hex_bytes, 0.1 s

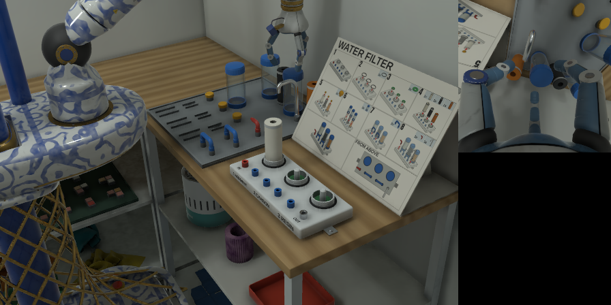R 139 593 1449, -1 100 0, -32 -1 95, 73, tips 0 -45 147, 39 22 147, -38 22 146. Base. Camera 782, -3 52 85, 100 6 0

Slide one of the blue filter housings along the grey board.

7AB8738287FE8017A57DB800800800800800800800800800800800800
